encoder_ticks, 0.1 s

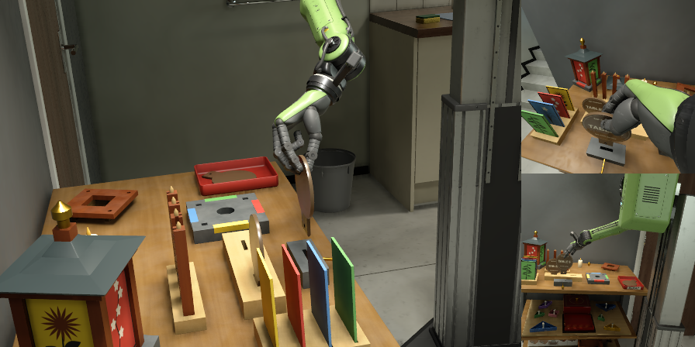R joints -27 56 96 -49 132, 390 -543 205, 53 5 -84, 10 -100 0, 1, tips 16 38 124, 24 53 125, 6 54 125, -10 43 56. Torso joints 931. Camera 1460 -637 603, -93 2 -36, 4 100 -6
1740,2684,3142,1496,3548,1,16,38,124,24,53,125,6,54,125,-10,43,56,931

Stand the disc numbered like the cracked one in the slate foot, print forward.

1735,2692,3147,1493,3557,0,19,56,117,22,44,122,6,47,121,-10,43,56,911
